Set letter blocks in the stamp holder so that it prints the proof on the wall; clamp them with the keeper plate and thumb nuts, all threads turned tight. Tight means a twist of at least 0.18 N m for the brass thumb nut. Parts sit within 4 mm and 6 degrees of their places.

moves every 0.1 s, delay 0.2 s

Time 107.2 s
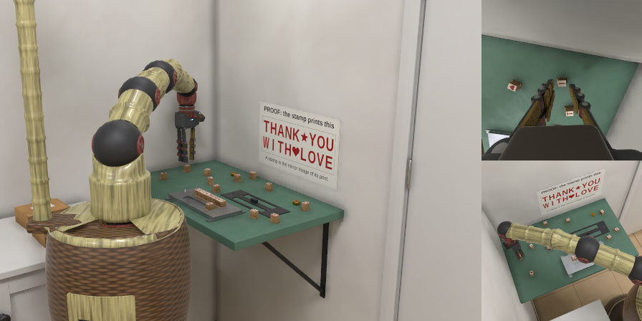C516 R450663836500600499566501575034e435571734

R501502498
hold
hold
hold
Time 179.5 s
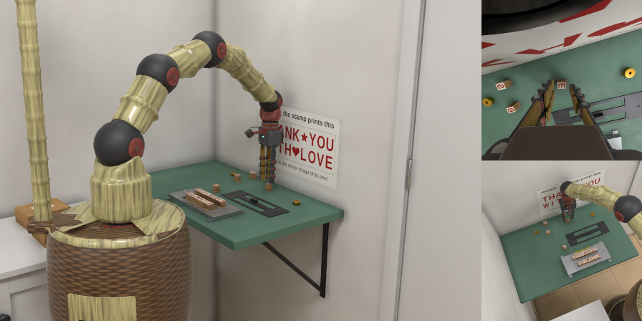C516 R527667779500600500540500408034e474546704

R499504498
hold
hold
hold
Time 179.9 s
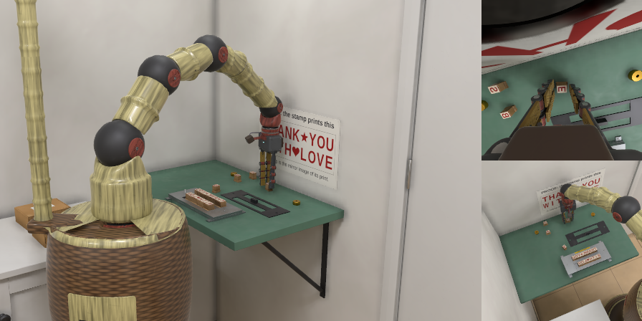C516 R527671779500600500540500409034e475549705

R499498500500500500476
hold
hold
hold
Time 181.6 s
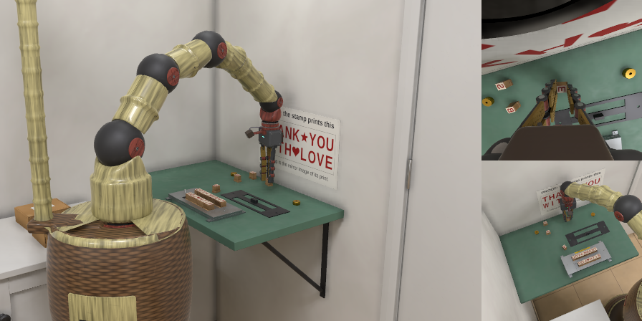C516 R527665779500600500539500408021e474545704

R450490479500526500500
R442496476499530500500
R441496475499531501500
R441498475499531501500
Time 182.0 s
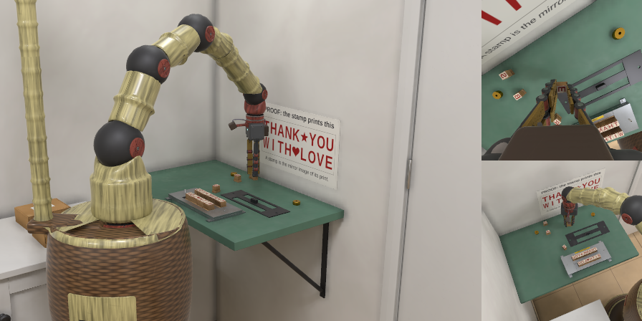C516 R514659774501600501517501401021e465533698

R442498476499531501500
R442498476500531501500
R442498476500531501500
R441498475500531501500
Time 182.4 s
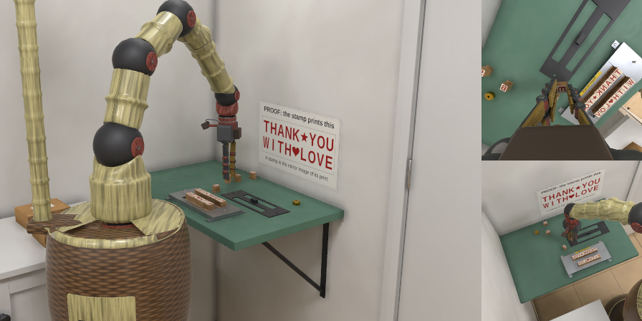C516 R487659763501600500467500405021e453523692

R443498476499530501500
R451499480499526501500
R462500484500521501500
R476502489500514501500
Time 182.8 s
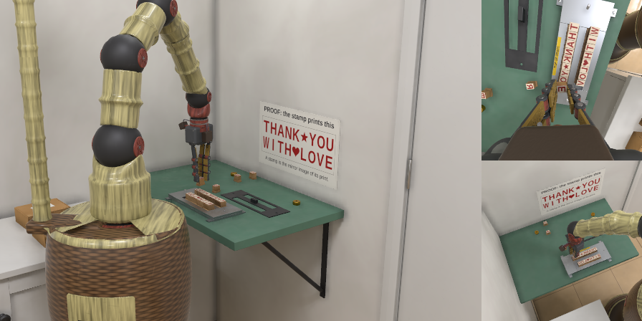C516 R463659754501600500431501428021e441516685

R487504494500508501500
R495504498
R499504499
R500502499
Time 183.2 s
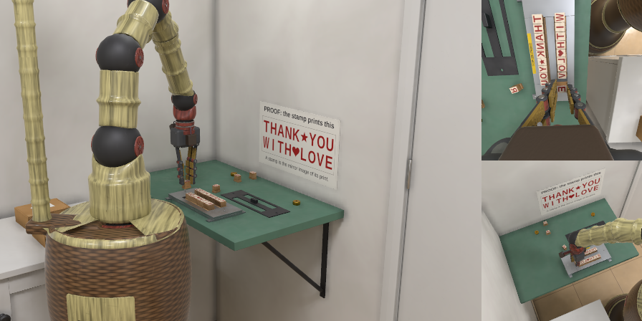C516 R454660750500600500419500441021e435514682

hold
hold
hold
hold
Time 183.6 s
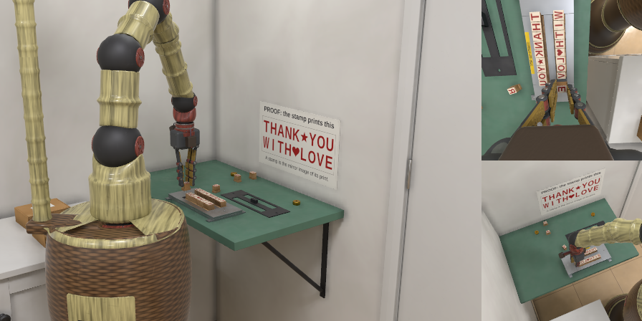C516 R454661750500600500419500441021e435514683

hold
R501499499
hold
R501499499
R501499499
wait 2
R500505499
R500511498
R501514498
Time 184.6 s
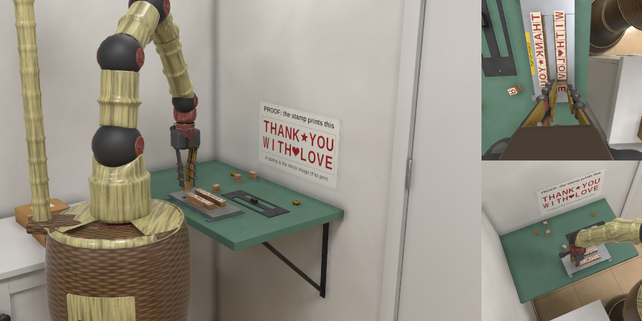C516 R454662750500600500419500441021e436514683

R502512498
R501509497
R500507496
R500504498
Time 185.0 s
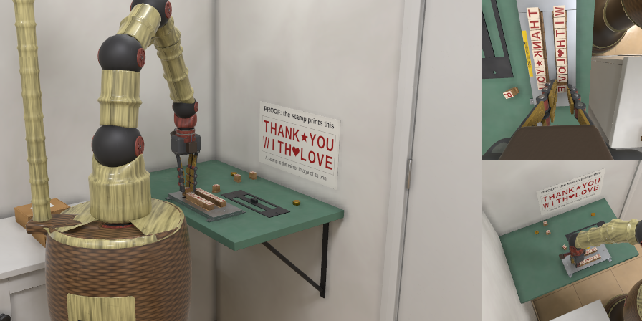C516 R455667750500600500419500441021e437517686

R500503499
hold
R500499499
hold
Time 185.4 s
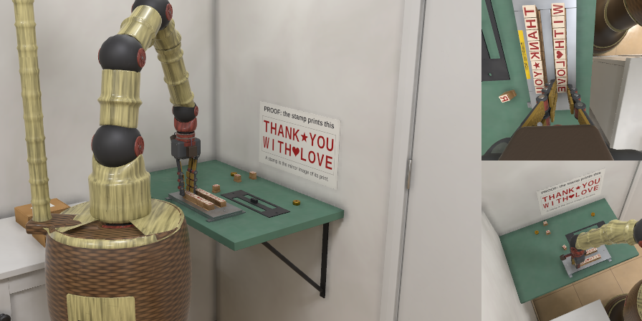C516 R455670749500600500419500441021e437518687

hold
R500499499500500500513
hold
hold
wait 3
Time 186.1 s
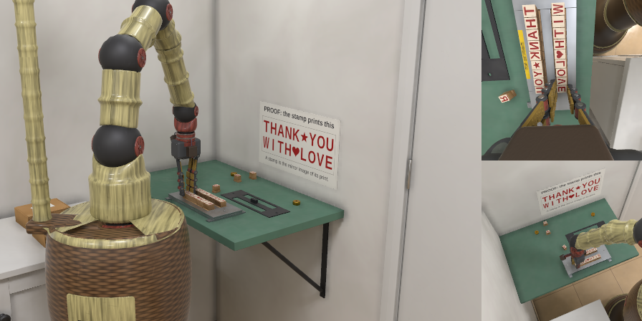C516 R455670749500600500419500441022e437518687

hold
hold
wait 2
R501489499
R502480499500500500540
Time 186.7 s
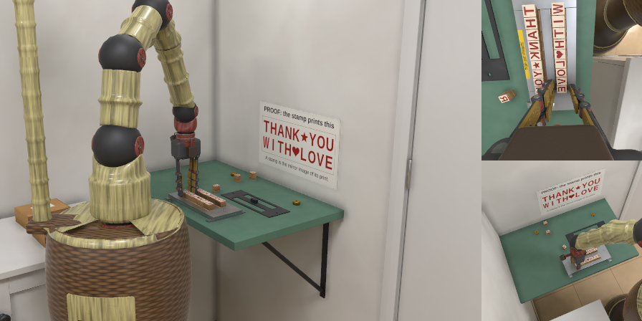C516 R455670749500600500419500441034e437518687

R509477499500500500540
R518482497500500500540
R535489497500500500540
R548494496500500500540
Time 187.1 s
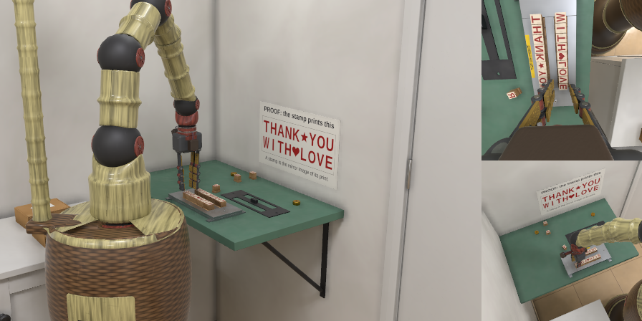C516 R457663749500600500419500441034e437515684

R555498495500500500540
R556498494500500500540
R555499494500500499540
R555499494500500499540
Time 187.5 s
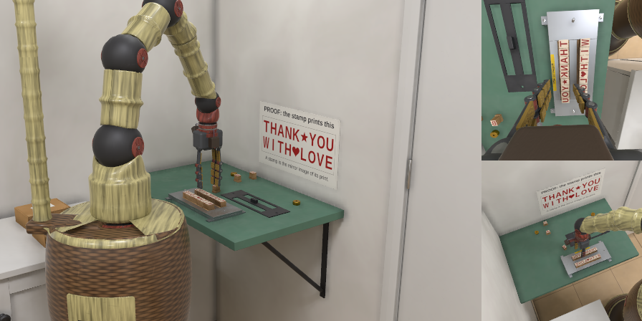C516 R473661748499600500419500441051e445516682

R554499494500500499533
R553499495
R546500495
R536502496
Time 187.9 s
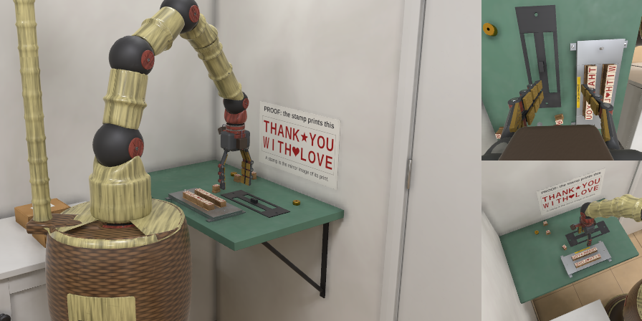C516 R496661745499600500419499441087e456519683

R522505497
R511508498
R504509499
R501508499
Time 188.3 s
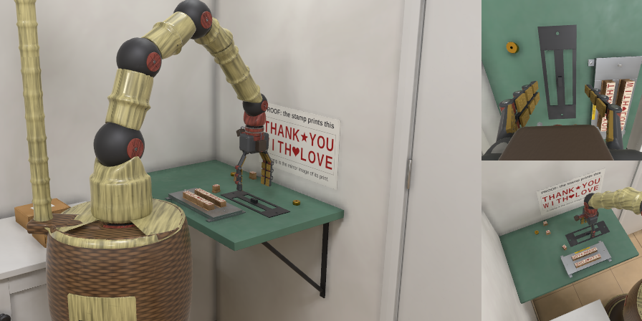C516 R512663744499600500419499441102e464523683

R499505499
R499503499
R499500499
hold
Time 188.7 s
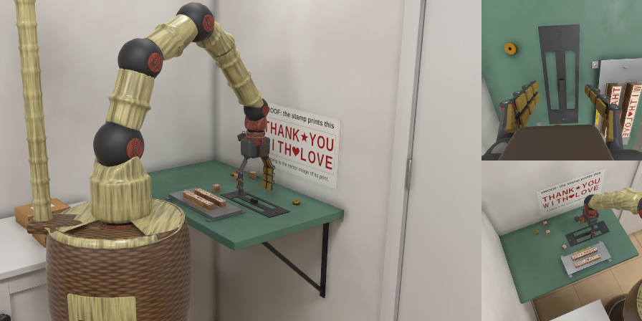C516 R513667744500600500419500441102e466525685

hold
hold
hold
R497498499
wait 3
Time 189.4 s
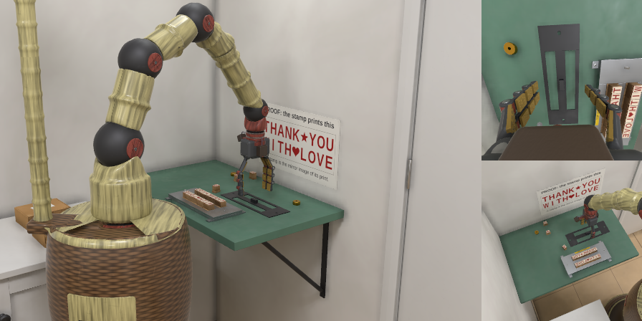C516 R513667744500600500419500441102e466525685

R499506499
R499514499
R499519499
R499517499
R499512499
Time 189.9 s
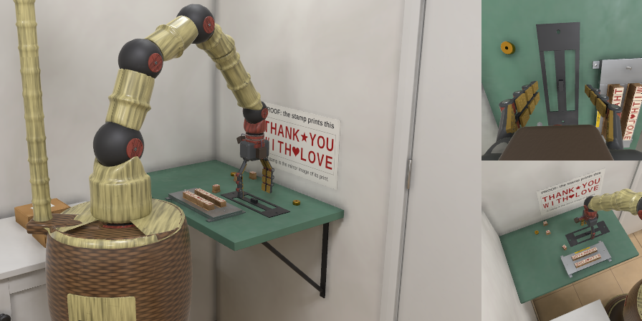C516 R512670744500600500419500441102e467527686

R499507498
R499503499
hold
R499499500
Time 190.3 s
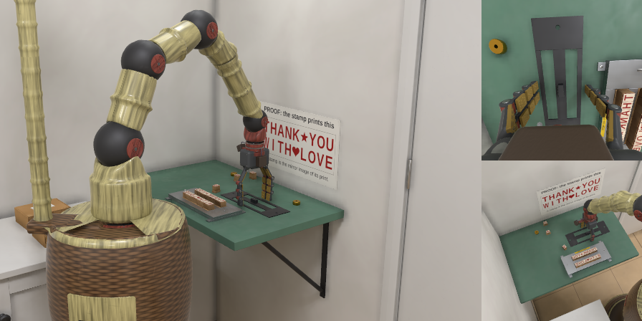C516 R513676744500600500419500441102e468530688

hold
hold
R499499499500500500482
hold
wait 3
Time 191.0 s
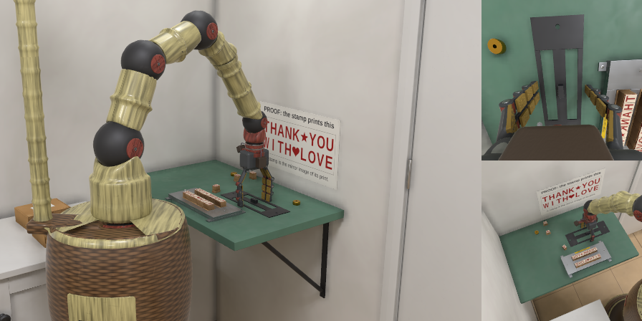C516 R513677744500600500419500441102e468531688

hold
hold
hold
hold
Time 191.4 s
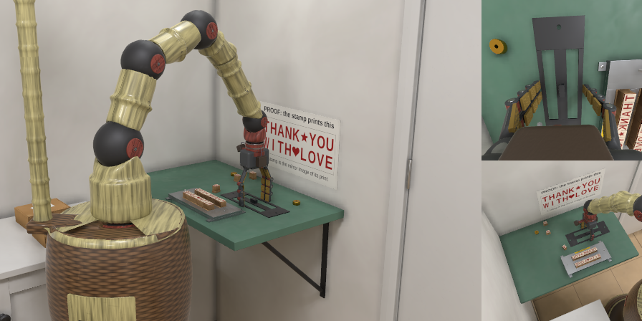C516 R513676744500600500419500441092e468531688

hold
R499485499
R499471499
R500463500
R496469497
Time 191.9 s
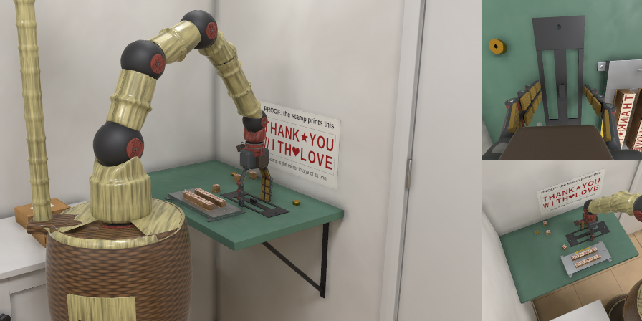C516 R512676744500600500419500441092e468530688

R489479497
R479487497
R460493494
R445495492
